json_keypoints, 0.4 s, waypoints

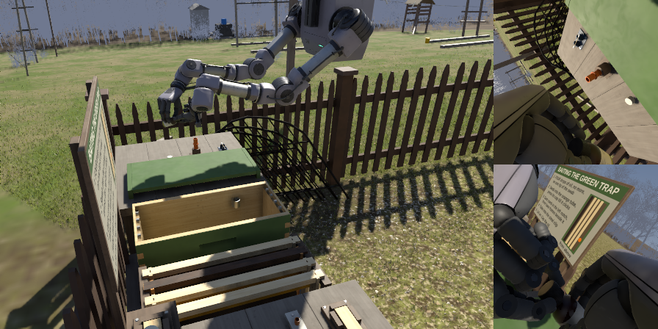R 717 -21 245, 18 28 -94, 67 67 32, 26, tips 15 24 124, 22 65 126, 5 65 125, -12 43 56, -28 41 51. L 683 5 254, 73 -57 -38, 68 63 37, 18, tips 15 -29 125, 22 -62 126, 5 -62 125, -11 -40 66, -27 -37 59. Base. Camera 854 1430 783, -27 -84 -47, -95 31 -1
{"right": {"points": [695.8, -54.7, 358.2, 702.0, -36.8, 237.5, 732.9, -6.1, 252.4], "thumb": [15.2, 24.0, 124.4], "index": [22.1, 65.1, 125.7], "middle": [5.0, 65.0, 125.0], "ring": [-11.8, 42.6, 55.7], "little": [-27.8, 40.6, 50.7]}, "left": {"points": [595.4, 73.4, 298.8, 696.2, 17.4, 260.7, 670.2, -6.9, 246.6], "thumb": [14.8, -28.9, 124.7], "index": [21.8, -62.1, 126.1], "middle": [5.0, -62.3, 125.5], "ring": [-11.3, -39.9, 65.6], "little": [-27.0, -37.4, 59.5]}, "base": [0.0, 0.0, 0.000]}

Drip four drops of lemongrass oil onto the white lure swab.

{"right": {"points": [684.5, -65.9, 352.2, 706.9, -31.7, 238.3, 727.7, -13.3, 252.2], "thumb": [19.5, 62.9, 107.6], "index": [20.1, 42.7, 116.8], "middle": [5.0, 47.5, 116.9], "ring": [-11.5, 41.9, 56.1], "little": [-27.7, 40.7, 50.8]}, "left": {"points": [594.4, 73.4, 298.6, 689.0, 13.3, 254.6, 676.5, -2.4, 253.8], "thumb": [18.7, -63.1, 109.7], "index": [20.7, -44.4, 118.8], "middle": [5.0, -47.2, 117.8], "ring": [-11.3, -39.9, 62.6], "little": [-27.0, -37.4, 57.5]}, "base": [0.0, -0.1, 0.000]}
